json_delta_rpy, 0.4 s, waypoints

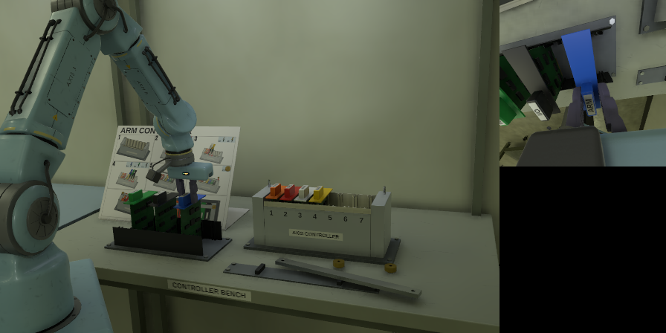R 420 320 138, 6 7 -100, 71 -70 -1, 21. Camera 124 -851 482, 36 90 -23, 92 -38 -5

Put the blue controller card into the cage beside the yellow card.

{"arm": {"position": {"x": 0.0, "y": -0.1, "z": 0.6}, "grip": 0.00}}
